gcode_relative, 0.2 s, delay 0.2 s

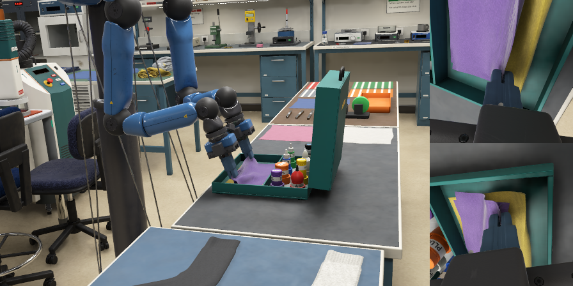R 406 -209 54, 33 0 -94, -94 0 -33, 2. L 407 -14 54, 34 0 -94, -94 0 -34, 2. Base. Camera 866 -1624 586, -33 90 -28, 94 32 -6

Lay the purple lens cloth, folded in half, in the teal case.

T1 G91 G1 X-2.6 Y0.5 Z-3.5 A0.0 B0.0 C0.0 S0.0
T2 G91 G1 X-3.5 Y0.4 Z-3.5 A0.0 B0.7 C-0.5 S0.0
